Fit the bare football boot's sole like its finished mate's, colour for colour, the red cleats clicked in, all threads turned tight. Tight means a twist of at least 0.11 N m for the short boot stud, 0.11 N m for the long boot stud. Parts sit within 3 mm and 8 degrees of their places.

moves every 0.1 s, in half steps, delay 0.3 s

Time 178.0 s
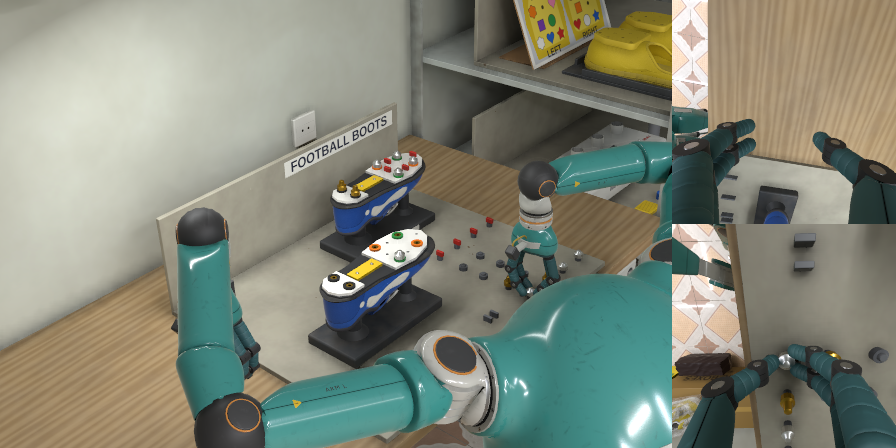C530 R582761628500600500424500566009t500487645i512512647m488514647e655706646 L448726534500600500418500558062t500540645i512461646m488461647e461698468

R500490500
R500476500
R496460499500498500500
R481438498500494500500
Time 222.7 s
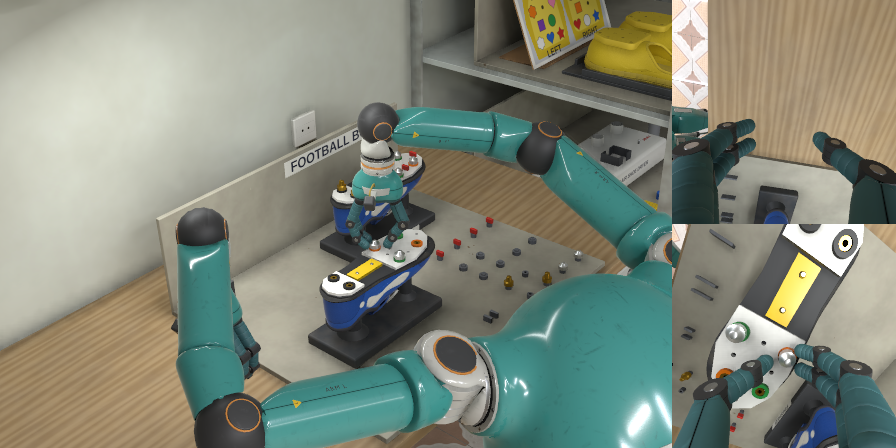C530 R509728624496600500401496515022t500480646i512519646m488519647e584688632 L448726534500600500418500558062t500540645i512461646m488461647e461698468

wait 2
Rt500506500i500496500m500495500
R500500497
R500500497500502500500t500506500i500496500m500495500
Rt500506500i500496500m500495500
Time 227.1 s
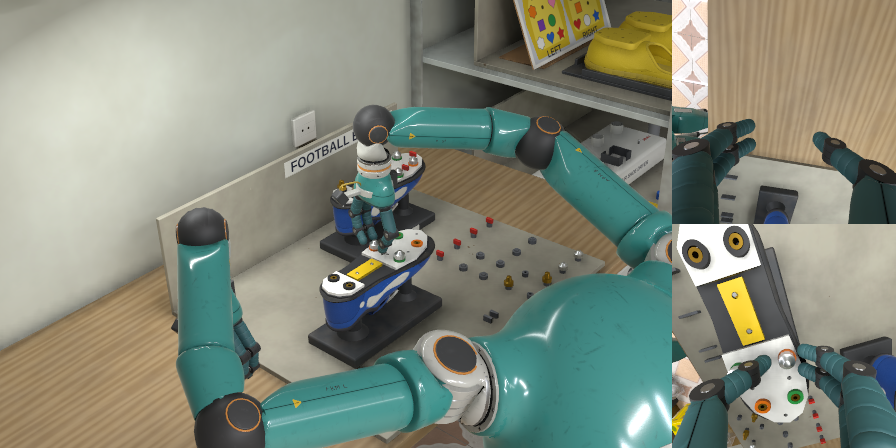C530 R508727622497600504444496583028t500477645i512523647m488523647e583684629 L448726534500600500418500558062t500540645i512461646m488461647e461698468

R500500500500488500500t500502499i500498499m500497499
R502500501500476500500t500508497i500493498m500493498
R502500501500452500500t500500501i500500501m500499500
R502500504500428500500t500506498i500495499m500495498
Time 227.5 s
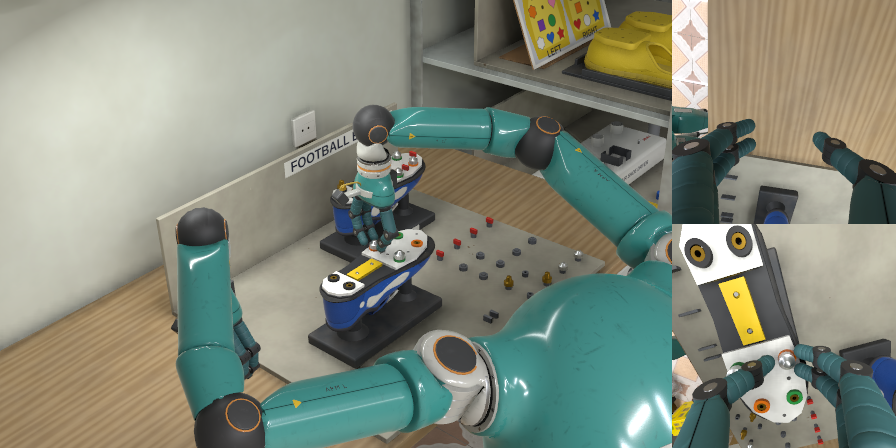C530 R508727622497600503440496580016t500484644i512517645m488517646e583684629 L448726534500600500418500558062t500540645i512461646m488461647e461698468

R502500504500418500500t500494503i500503502m500504502
R500502503498420499500m500505502
R500502503500440500500t500493503
R502500501500464500500t500498500m500502500
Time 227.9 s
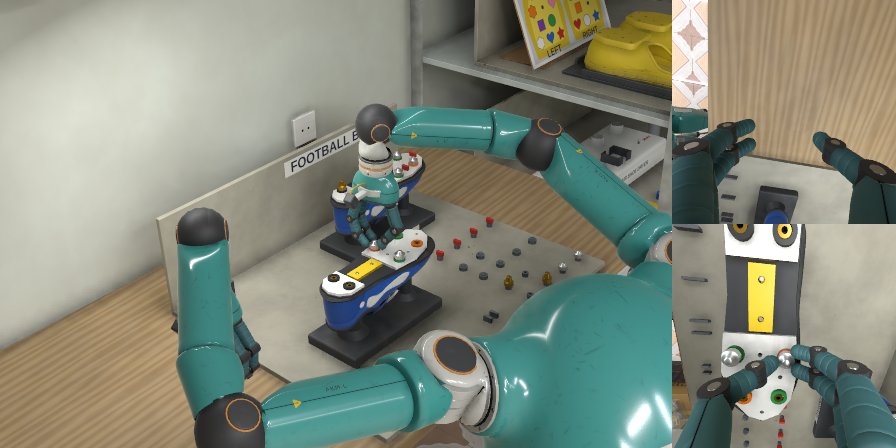C530 R508727623496600502410495544012t500486643i512515645m488514645e583686631 L448726534500600500418500558062t500540645i512461646m488461647e461698468

R502500501500484500500i500501500
Rm500499500
hold
hold
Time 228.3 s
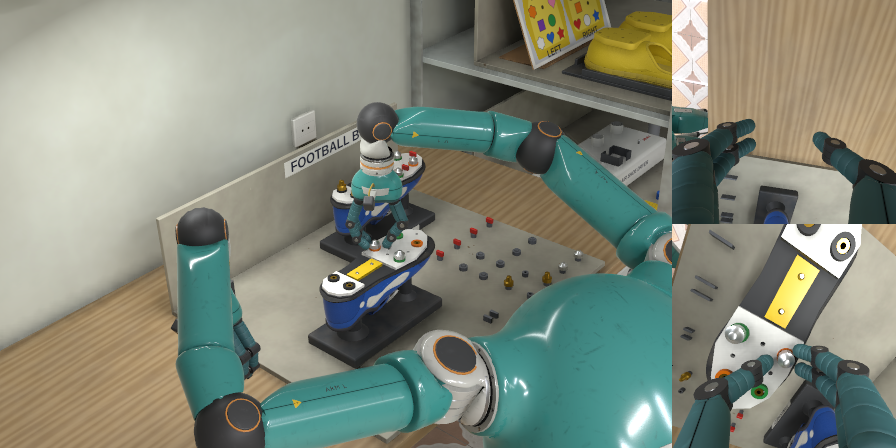C530 R508727623495600500401495514021t500480645i512518647m488519647e583687631 L448726534500600500418500558062t500540645i512461646m488461647e461698468

Rt500504500i500495500m500495500
R502500501500502500500m500495500
Rt500504501i500495500m500494500
Rt500504501i500499500m500494500
R500500500501502498500t500505500m500494499
Rt500506499m500500499
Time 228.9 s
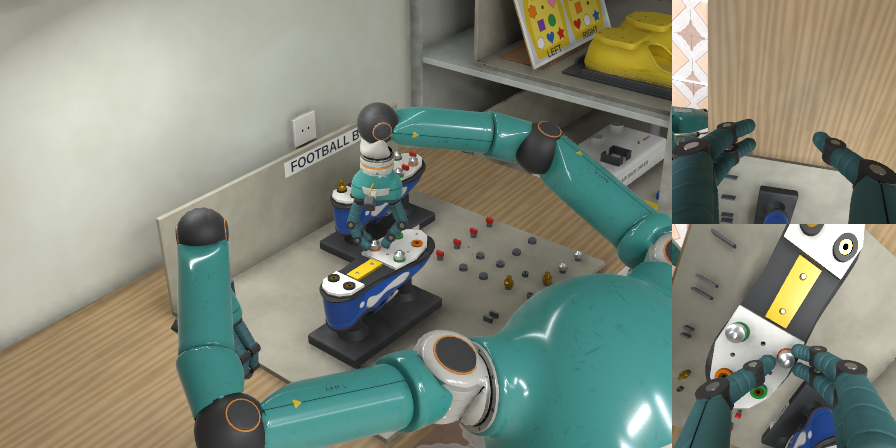C530 R508727623495600500401495515014t500484645i512515647m488515647e584687632 L448726534500600500418500558062t500540645i512461646m488461647e461698468

R500500500500502500500t500508496i500492497m500494497
Rt500515493i500486495m500487495
Rt500520489i500481492m500482492
R500500500500506500500
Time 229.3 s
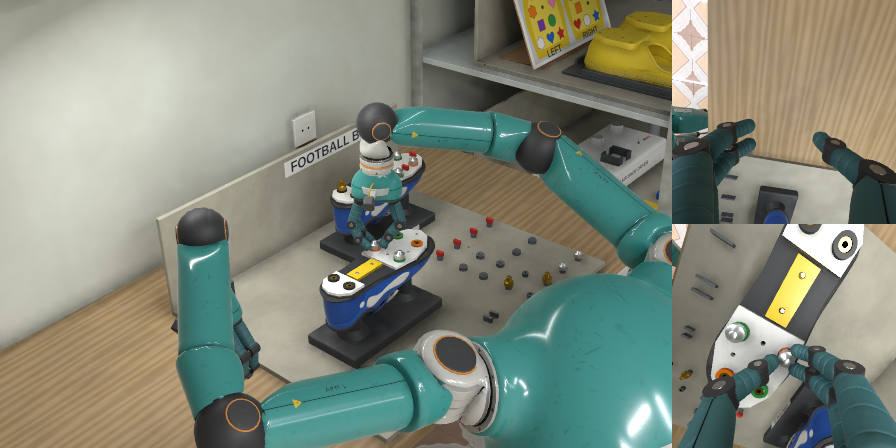C530 R509727624496600501401496516010t500486646i512515647m488512647e583687631 L448726534500600500418500558062t500540645i512461646m488461647e461698468

R500500500500526500500
R501500498500546500500
R501498498500556500500
R501498498500556500500
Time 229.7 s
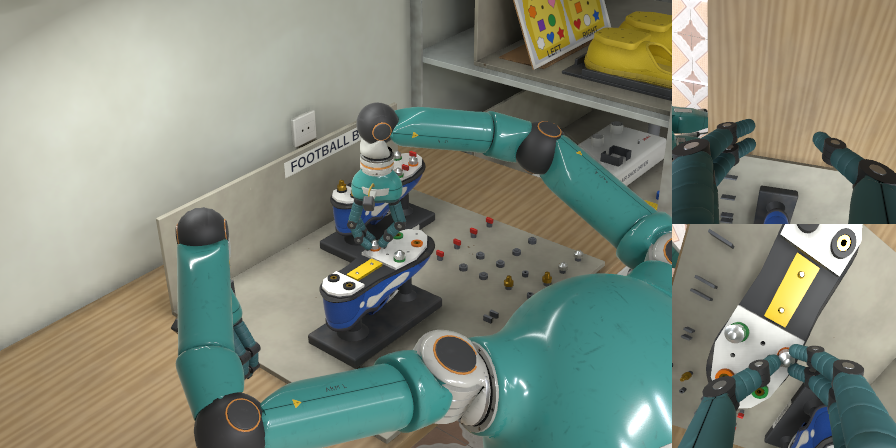C530 R509728624496600501402496521007t500488645i512514647m488511646e583687631 L448726534500600500418500558062t500540645i512461646m488461647e461698468

R500500500500546500500e501490496
R502500501500534500500m500481492
R502500504500518500500
hold
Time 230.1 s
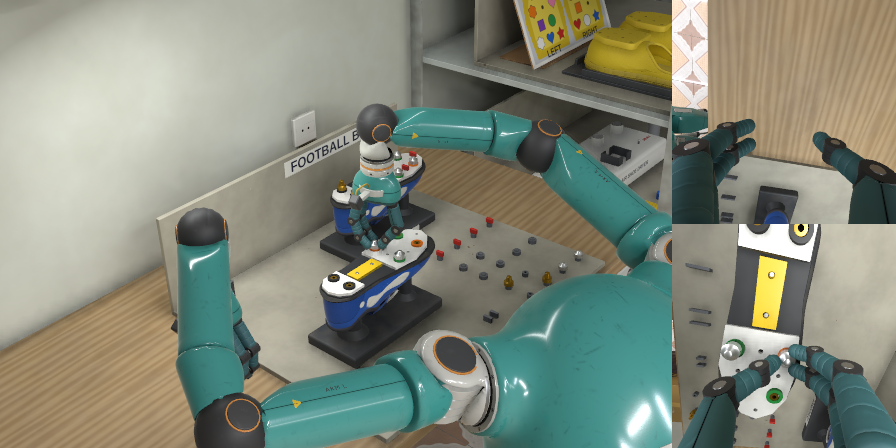C530 R509728623496600502415496553007t500488645i512513647m488512647e583686631 L448726534500600500418500558062t500540645i512461646m488461647e461698468

Rt500518491i500485493m500479490
R504500505
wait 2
Rt500509496i500492497m500489496
R504500505500498500500t500501500i500501500m500499500
R504500505501490498500t500498500i500502500m500501500
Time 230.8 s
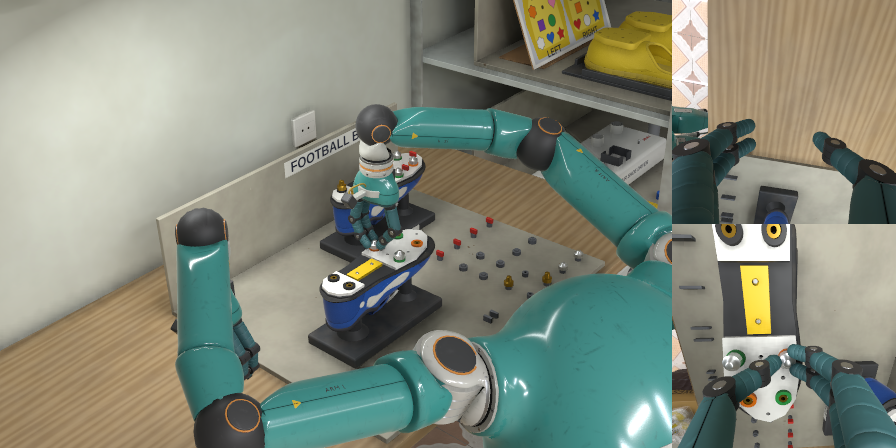C530 R508727623496600503424495565007t500489644i512512646m488513647e584685630 L448726534501600500418500558062t500540645i512461646m488461647e461698468

R502500507501476498500t500497500i500503500m500503500
R501502506498444499500t500497500i500503500m500504500
R499502504498420499500t500495500i500503500m500505500
R500500503500434500500t500495500i500503499m500503499
R500500500500464500500t500497500
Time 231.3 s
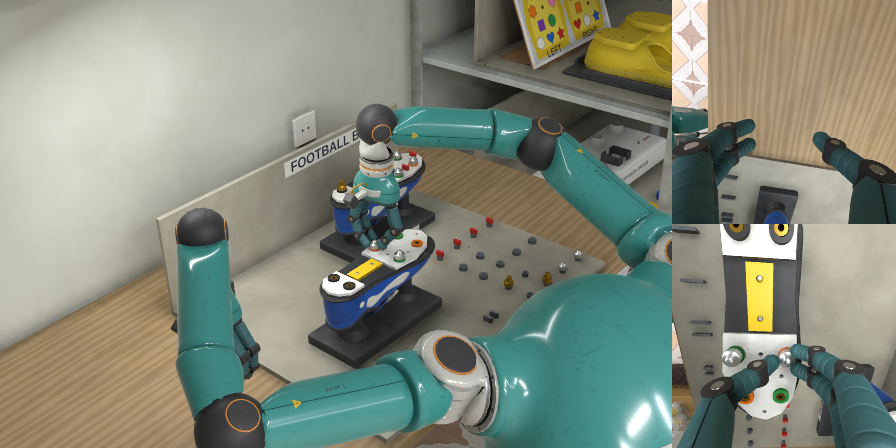C530 R509727623496600503416495553013t500485645i512516647m488515648e584686631 L448726534500600500418500558062t500540645i512461646m488461647e461698468

R500500500500484500500
Ri500500501
hold
Ri500499500
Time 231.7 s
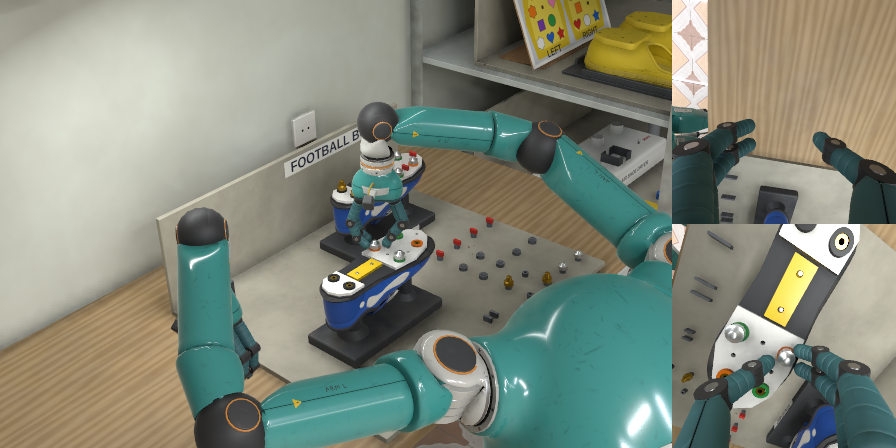C530 R509727624496600501402496517021t500481645i512519646m488519647e584687631 L448726534500600500418500558062t500540645i512461646m488461647e461698468

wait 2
Rt500504500i500495500m500495500
R501500498500502500500
Rt500504500i500495500m500495500
R500500500t500504501i500500499m500495500
R500500500500502500500t500504501m500495500
